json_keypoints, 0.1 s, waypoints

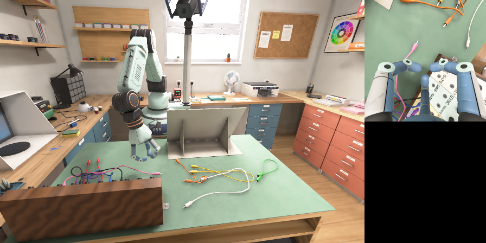R 548 -40 939, 5 27 -96, 100 -1 5, 20, tips 0 -18 133, 16 9 132, -16 9 133. Base. Camera 1138 15 1339, -92 13 -38, 13 99 1
{"arm": {"points": [542.1, -73.3, 1054.4, 528.0, -40.3, 938.2, 567.7, -40.5, 940.1], "thumb": [0.0, -17.5, 132.9], "index": [15.8, 8.9, 132.4], "middle": [-15.9, 8.5, 132.6]}, "base": [0.0, 0.0, 0.000]}

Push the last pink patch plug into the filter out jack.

{"arm": {"points": [513.3, -109.6, 978.8, 501.9, -51.0, 872.7, 538.6, -37.3, 884.2], "thumb": [0.0, -17.9, 132.3], "index": [15.9, 9.6, 132.3], "middle": [-15.8, 8.4, 132.7]}, "base": [-0.1, -0.6, -0.001]}
